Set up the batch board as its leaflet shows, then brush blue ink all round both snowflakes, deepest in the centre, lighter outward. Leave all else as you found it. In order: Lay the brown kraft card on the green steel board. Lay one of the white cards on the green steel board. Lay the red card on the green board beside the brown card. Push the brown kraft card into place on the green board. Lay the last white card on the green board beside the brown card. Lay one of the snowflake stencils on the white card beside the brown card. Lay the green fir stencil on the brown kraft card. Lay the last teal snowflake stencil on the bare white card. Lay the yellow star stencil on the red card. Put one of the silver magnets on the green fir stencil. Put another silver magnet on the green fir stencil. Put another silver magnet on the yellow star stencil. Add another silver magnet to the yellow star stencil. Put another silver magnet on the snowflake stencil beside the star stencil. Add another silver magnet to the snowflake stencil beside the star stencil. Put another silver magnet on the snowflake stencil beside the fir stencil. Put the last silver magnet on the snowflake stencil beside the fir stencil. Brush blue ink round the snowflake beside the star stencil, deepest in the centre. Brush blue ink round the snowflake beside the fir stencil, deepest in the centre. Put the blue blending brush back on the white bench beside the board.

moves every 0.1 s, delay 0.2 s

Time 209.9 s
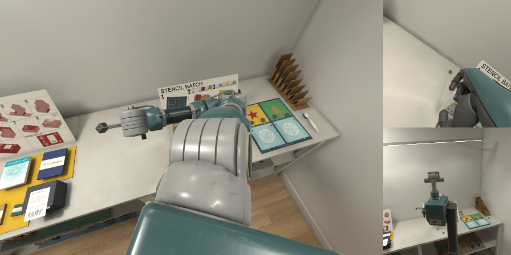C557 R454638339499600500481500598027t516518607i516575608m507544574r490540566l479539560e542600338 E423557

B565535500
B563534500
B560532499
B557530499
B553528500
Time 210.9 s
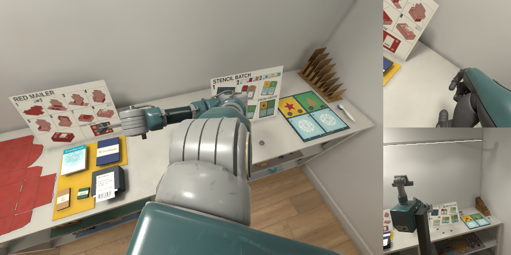C557 R454638339500600500481500598027t516518607i516575608m507544574r490540566l479539560e541600337 E423557

B520511500
B514507500
B507504500
hold
hold
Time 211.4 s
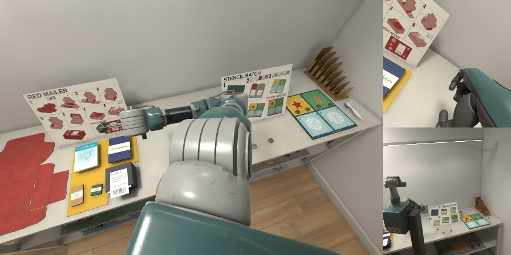C557 R455638339500600500481500598027t516518607i516575608m507544574r490540566l479539560e540600337 E423557

hold
hold
hold
hold
hold
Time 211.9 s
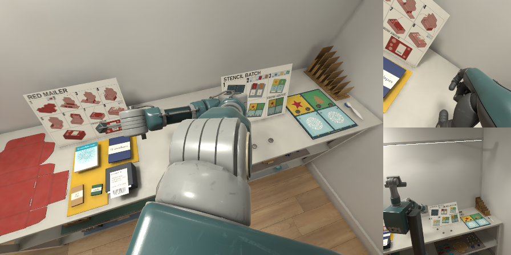C557 R454638339499600500481500598027t516518607i516575608m507544574r490540566l479539560e538600337 E423557

hold
R500502499
R500507499e502507500
R500515499e501515500
R501523498e502521500
R500528499e503523499
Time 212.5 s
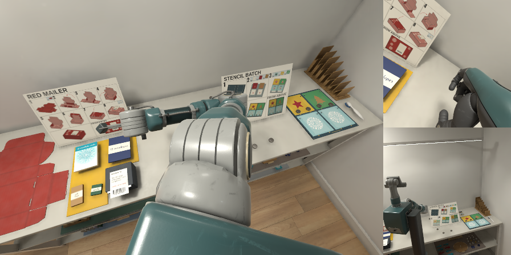C557 R454639339499600500481500598027t516518607i516575608m507544574r490540566l479539560e539600337 E423557

R500526499e502523499
R500524499e502523499
R500521498e501522500
R500522498e501522500
R500521499e501521500
